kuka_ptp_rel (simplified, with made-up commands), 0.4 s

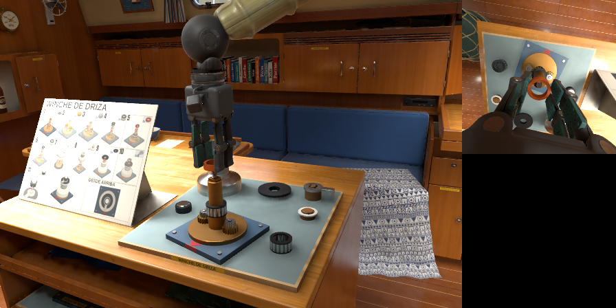R joints 124 19 43 86 -51 -64 -40, 838 -79 188, 0 0 -100, 99 -10 0, 39. Torso joints 666. Base. Camera 446 522 435, 48 -82 -32, -87 -49 -5

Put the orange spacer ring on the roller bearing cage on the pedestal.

PTP_REL {A1 -1.35, A2 0.01, A3 -0.62, A4 0.31, A5 -0.26, A6 2.04, A7 -0.01}
GRIP(34.3)
